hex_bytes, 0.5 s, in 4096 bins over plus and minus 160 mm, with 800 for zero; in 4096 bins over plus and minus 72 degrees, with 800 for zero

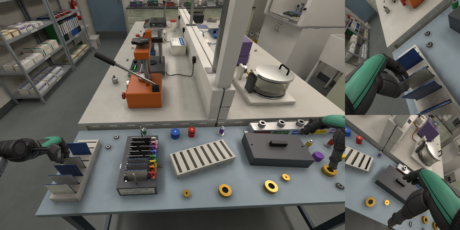R 411 372 291, -1 100 0, -4 0 100, 96, tips 15 -12 123, 21 106 124, 4 106 125, -13 107 122, -28 104 102. L -425 543 369, -1 100 1, 5 1 -100, 9, tips 15 -35 125, 23 -59 126, 7 -58 125, -10 -41 66, -21 -39 59. Base. Head -2 41. Camera 648, 0 66 75, 100 0 0

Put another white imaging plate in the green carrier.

8008008008008008000008008008008008008008008008008008008008008008008017FE7AA800800800FFF80B75E7DE7F887C7EF7F485D7EA8008008007FD7FF7F3800800800800800
